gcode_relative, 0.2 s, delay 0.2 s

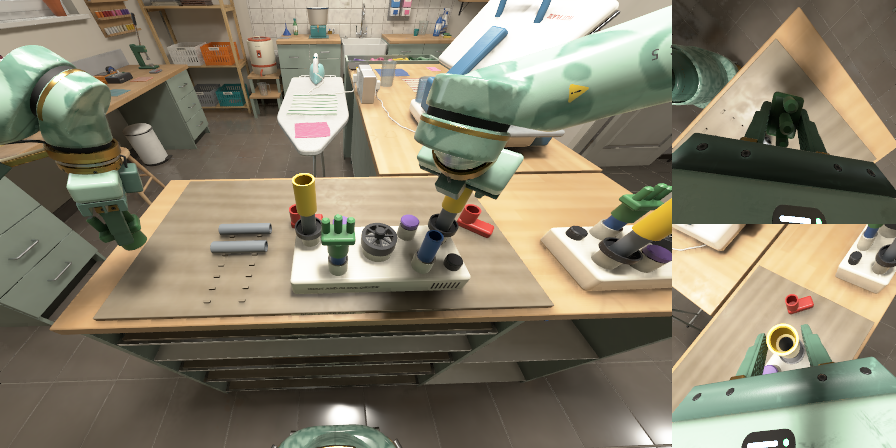R 472 -231 200, 49 -50 -72, -71 -70 1, 47. L 437 357 143, -14 22 -97, 83 55 1, 36. Base. Camera 164 -2 430, 69 -2 -72, -3 -100 0

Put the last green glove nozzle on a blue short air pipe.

T1 G91 G1 X-15.5 Y4.7 Z20.7
T2 G91 G1 X-3.7 Y-41.6 Z31.7 A0.0 B-0.4 C13.1 S30.5
